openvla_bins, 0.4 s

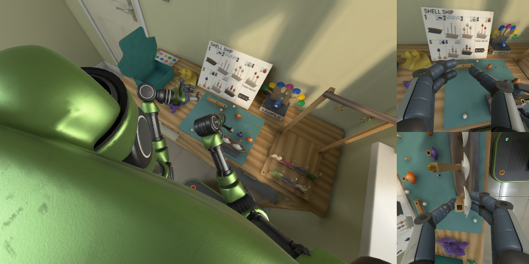R 104 -9 753, 16 33 93, -52 83 -20, 18, tips 0 -17 145, 12 18 146, -12 18 146. L -17 -198 700, 61 -38 70, 73 61 -30, 21, tips 0 20 145, 12 -19 147, -12 -18 147. Base. Camera 1605, 0 -44 -90

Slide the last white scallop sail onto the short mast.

127 125 134 99 135 124 7 128 128 128 128 128 128 128 128 128 128 128 128 128 128 128 42 128 128 128 128 128 128 128 128 128 128 128 128
